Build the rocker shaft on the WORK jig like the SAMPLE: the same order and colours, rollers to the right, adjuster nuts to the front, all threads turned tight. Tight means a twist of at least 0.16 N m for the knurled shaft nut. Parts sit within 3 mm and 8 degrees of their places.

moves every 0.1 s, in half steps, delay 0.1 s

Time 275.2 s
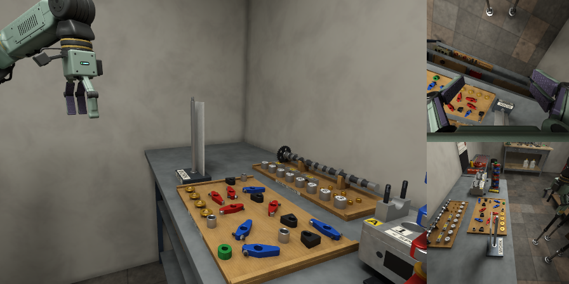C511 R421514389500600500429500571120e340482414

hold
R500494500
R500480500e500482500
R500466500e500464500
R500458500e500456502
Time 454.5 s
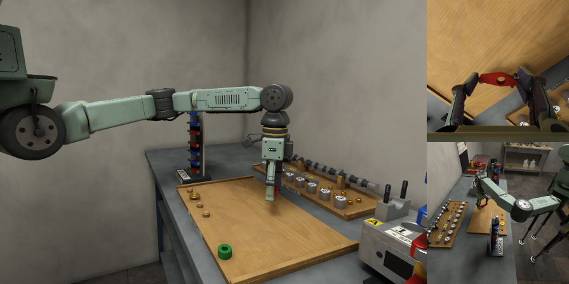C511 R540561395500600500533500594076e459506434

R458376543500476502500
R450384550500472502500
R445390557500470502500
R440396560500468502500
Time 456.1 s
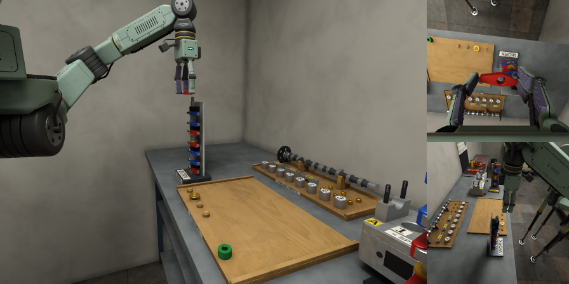C511 R476496445500600500451500587076e396478442

R532502559e538498503
R530502538e530498501
R521502520502500498500
R512500510
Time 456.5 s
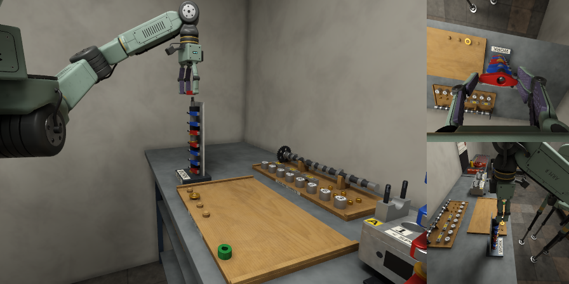C511 R480497458499600499447500585076e401477442

hold
hold
hold
R500504500500502500500
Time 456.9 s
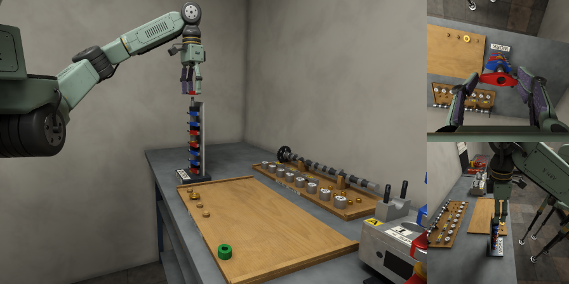C511 R481497459500600500447500585076e403477442

R502510500500504500500
R502518500500504500500
R500524500
R500528500
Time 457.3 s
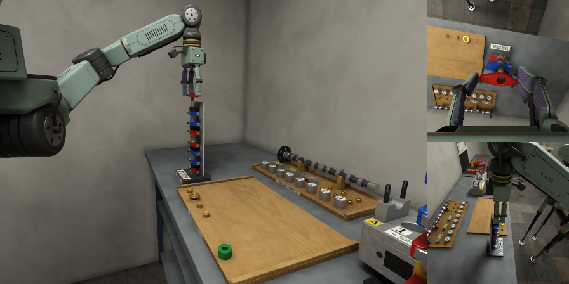C511 R481499459500600500449500586076e402478442

R500530500
R500532500
R500530500500500500510
R500518500500500500509
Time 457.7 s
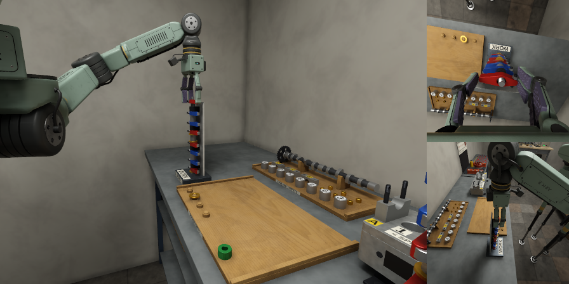C511 R481505459500600500449500586076e400481444

R500508500
R500500500
hold
hold
R496480497
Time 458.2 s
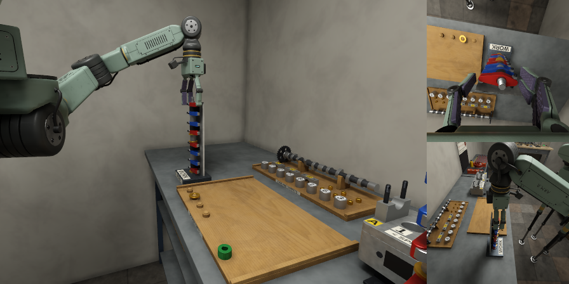C511 R481507459500600500449500586085e400483444

R490464488
R469474460
R452500430500500500460
R460544416500498500460
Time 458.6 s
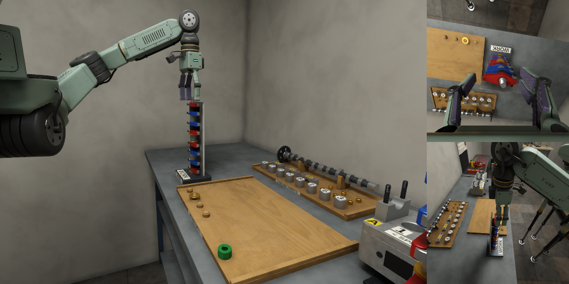C511 R478503455500600500449500586085e398480443

R483582414498496500460e457526502
R506606420498496500460
R519612430498494502500
R527616430498492502500
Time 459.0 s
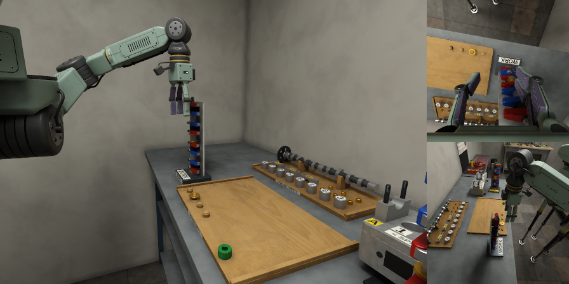C511 R474517439500600501447499585066e388485444

R531612428498492500500
R532608426498492498500
R532606424498492500500
R529604430500494500500
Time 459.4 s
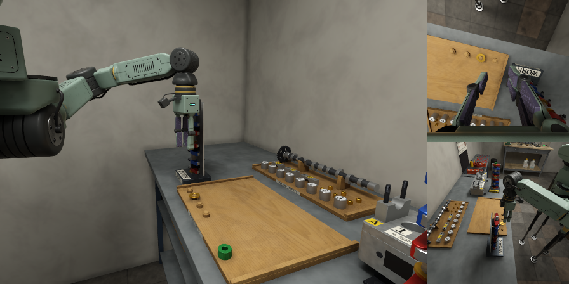C511 R480541423500600500442500582041e394493447

R525602440500496500500
R515588462
R508576479498498498500
R503552492
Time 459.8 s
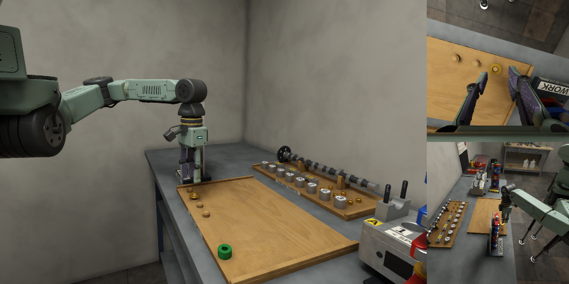C511 R485562411499600501440499580041e404499450

R500536498
R500520500
R500510502
hold
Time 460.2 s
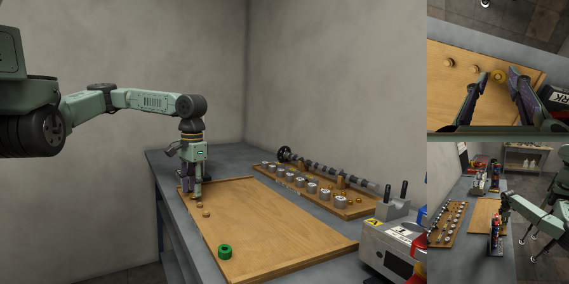C511 R485570410500600500439500579041e404503451

hold
hold
R500506500
R498512500
R498514500
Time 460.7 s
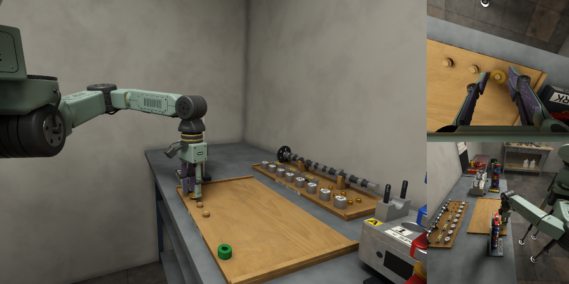C511 R485571410500600500439500579041e404504451

R500512500500500500489
hold
R500502500
hold
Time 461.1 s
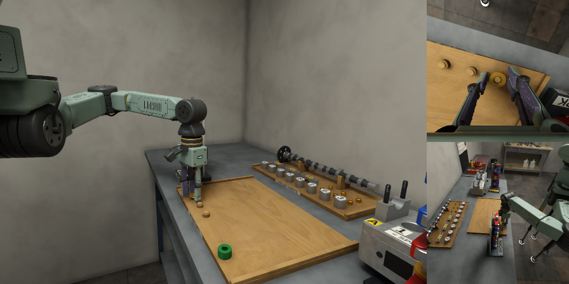C511 R485574410500600500439500579037e404505451

R500498500500500500496
R500480500
R500458500500500500495
R495428505
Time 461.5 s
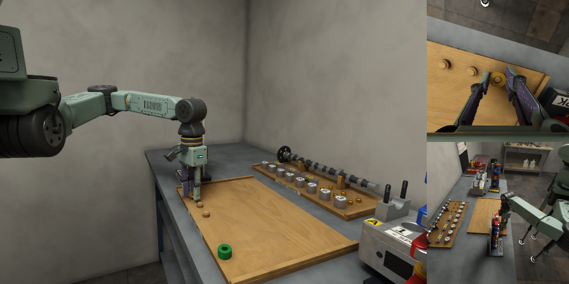C511 R485572410500600500439500579031e404504451

R492406511
R485388518
R480378523
R474374530
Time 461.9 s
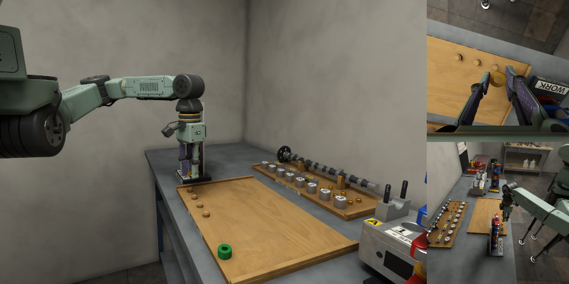C511 R483554412501600500439500579030e400496449

R472374531e467448478
R472376533e472448477
R469374537
R467376545
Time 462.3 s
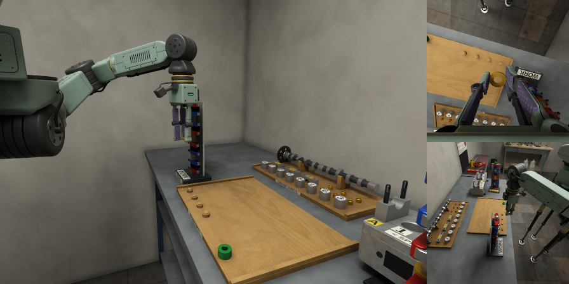C511 R478527419501600500439501579030e393486445

R468384553
R465394569
R467412583e490476486
R483446605e499482492
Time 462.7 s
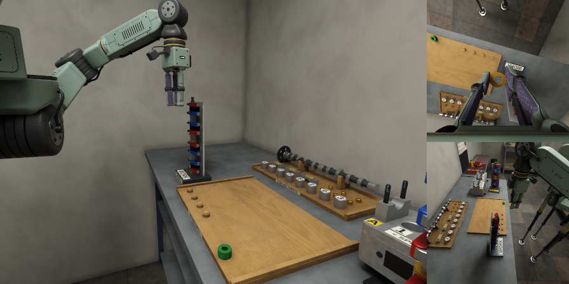C511 R471502430501600499439501579030e389479441

R503480618e513488496
R527502600
R543506579
R544506551
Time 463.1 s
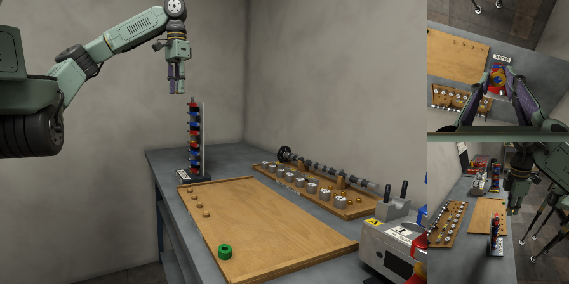C511 R471495451500600498439501579030e392477440

R535506533
R521504518
R510502510
hold
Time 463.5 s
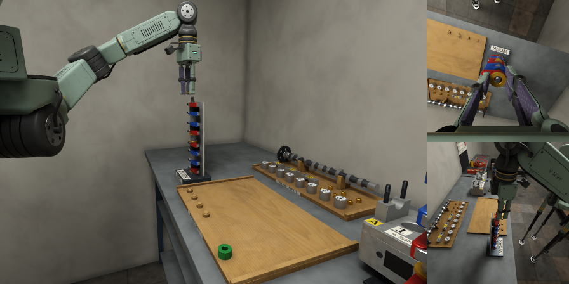C511 R478496459500600499439500579030e400477442

hold
hold
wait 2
R504502501
R506504503
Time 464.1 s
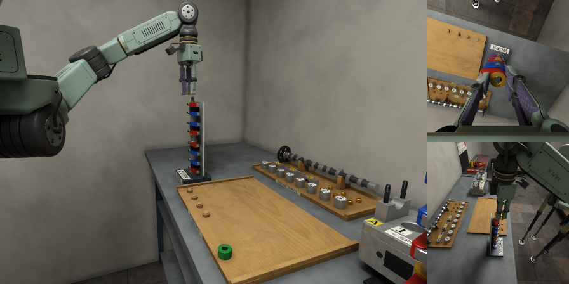C511 R479496459500600500439500579030e400477442

R505506505
R505506505
R504512503
R502520500
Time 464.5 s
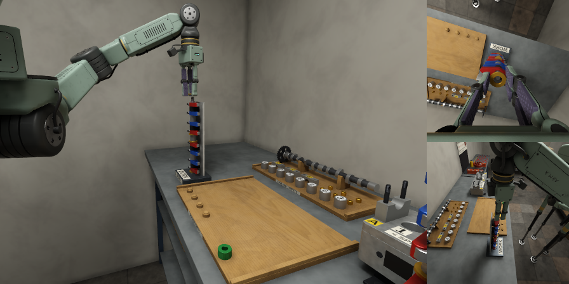C511 R480498460500600500439500579030e401477442

R500524500
R500522500500500500511
R500514500
hold
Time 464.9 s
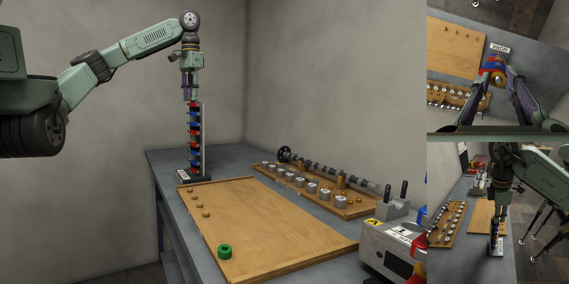C511 R480502460500600500439500579034e400480443

hold
hold
hold
R500482500
R498458500500500500494
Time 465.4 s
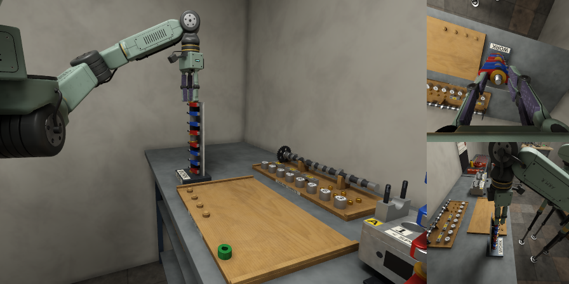C511 R480502460500600500439500579041e400480443

R493428493500498500500e509446473
R491416480502492500500e502424456
R502450442502470500500e489434457
R518500402500446500500e484464475
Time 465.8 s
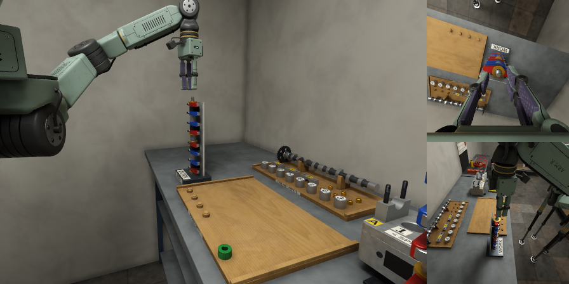C511 R479490458500600500437500578035e401470438

R529540385498426500500e487488492
R529554385498414500500e496498499
R530560390498406500500e506502501
R530562392498400500500e516504503
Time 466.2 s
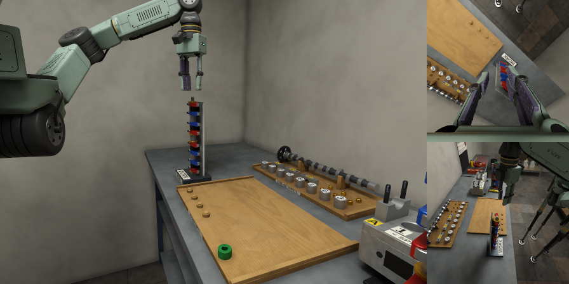C511 R483494436500600501408500539035e399465434

R529562396498396500500e524504504
R528558401498396500500e530504505
R528556401498394498500e538504505
R528556403498394498500e544506504
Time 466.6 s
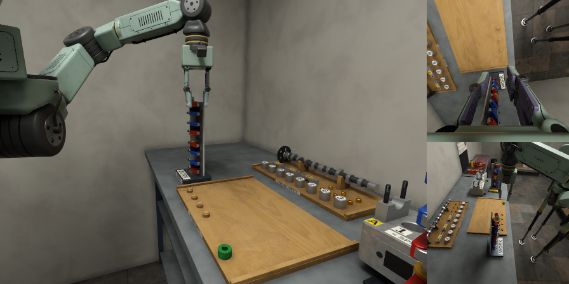C511 R489506415500600501405500468035e403465434

R525554405498394500500e550506503
R525554407498394500500e557506500
R527554405498394500500e564506497
R527552407500396498500e566506494
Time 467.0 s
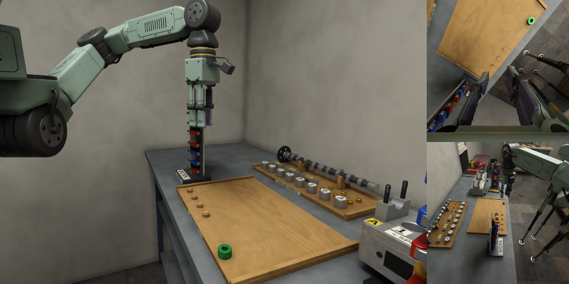C511 R494518395499600500455500410035e414465434

R525552405500394498500e573508491
R525554405498396498500e578508484
R528560403498396500500e583508478
R527568405498398500500e590516476
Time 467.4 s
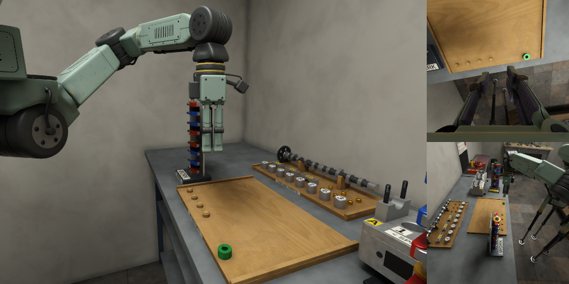C511 R500529375500600501528501404035e429466431

R526578411500402498500e599544483
R523590417498406498500e603574490
R518600432498418498500e594592497
R513602452498432500500e578598498
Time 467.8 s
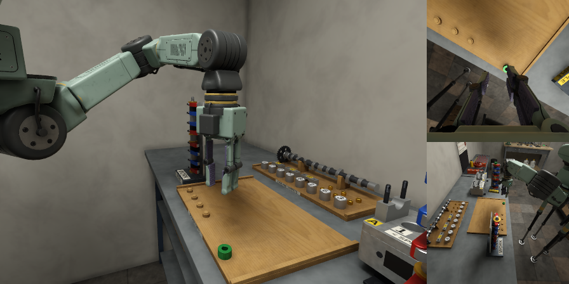C511 R505546356500600501585501447035e450475427

R508592469498450500500e553580499
R504572487498468498500e527546499
R501554494500484498500
R500536498
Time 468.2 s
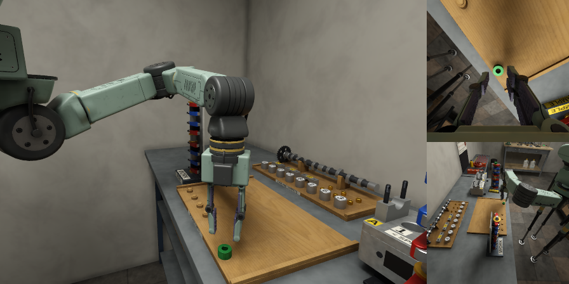C511 R507564349499600500599501483035e462490426

R500520500
R500510502
hold
hold
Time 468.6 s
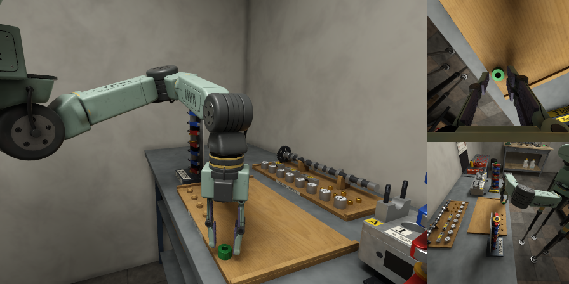C511 R507570349500600500599500485035e463492426

hold
R500508500
R500516500
R500518500
R500514500500500500491
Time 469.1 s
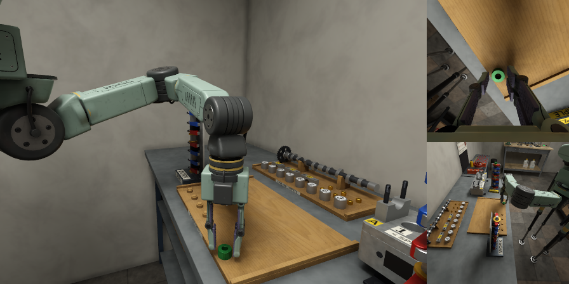C511 R507572349500600500599500485035e464493426

R500510500
hold
hold
R500496500500500500494
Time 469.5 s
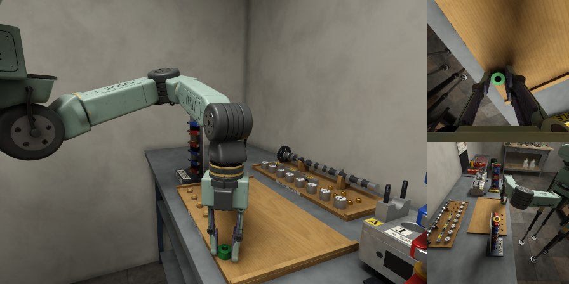C511 R507574349500600500599500485027e464494426

R500478500
R500456500
R499430504500496500500
R498406512500492500500
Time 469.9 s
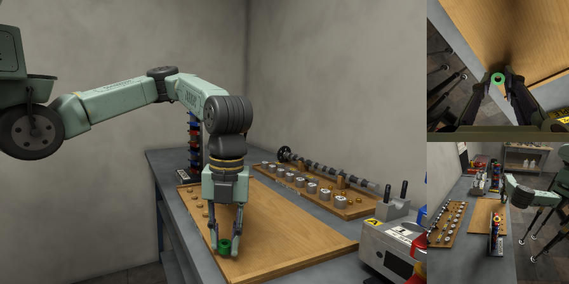C511 R507569349500600500599500485026e463492426

R493390525500484500500e464480520
R490382543500472500500e457488527
R487382561500464502500e442472526
R483386570500458502500e429454522
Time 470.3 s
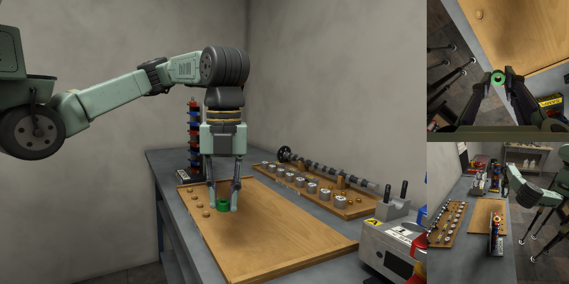C511 R506547354501600500600499497026e455486430

R479396580502454502500e421454520
R480400590502450500500e415458519
R477408595500448502500
R476412601500446502500
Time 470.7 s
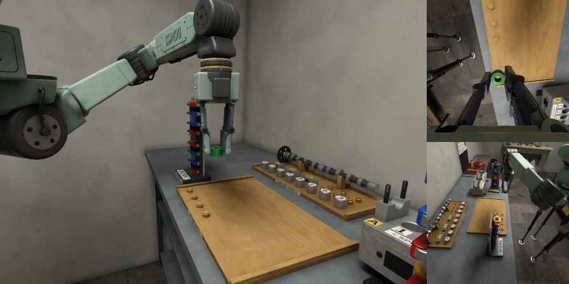C511 R502524370501600500596499528026e439477434

R475420605502446502500
R474428609502444500500
R473436615502444500500e429482501
R472442619500444500500
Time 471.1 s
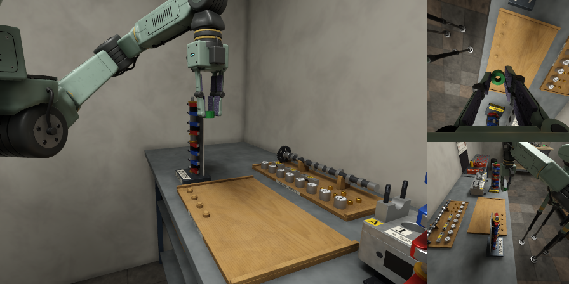C511 R497507392500600500577500563026e421470436

R472454623500446502500
R471466627502450502500
R470478631502452500500e455498502
R470488631502456500500e462506505
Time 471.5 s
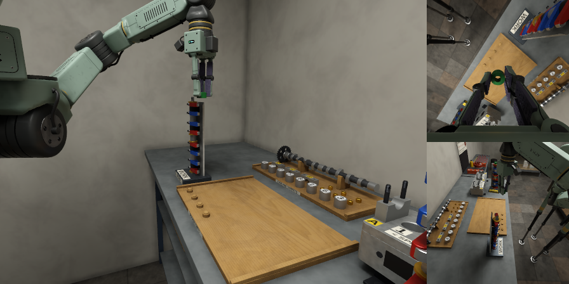C511 R491497418500600499548501588026e408468436

R469496628502462500500e471508505
R469498626502466500500e479506502
R474500611502474500500e486498498
R480502590502484500500e494498497
